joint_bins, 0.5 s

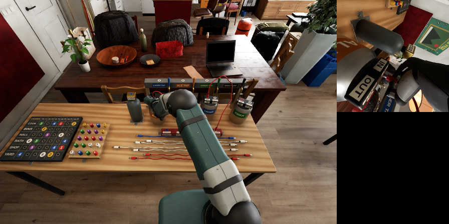R joints -22 65 82 -41 -78, 780 263 229, 90 -27 -34, 28 96 -1, 1, tips 18 36 105, 18 60 107, 6 45 63. Torso joints 801. Base. Camera 17 172 950, 65 -1 -76, -1 -100 0

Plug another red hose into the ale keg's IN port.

128 132 126 128 128 0 128 128 128 128 128 128 128 128 128 128 128 128 128
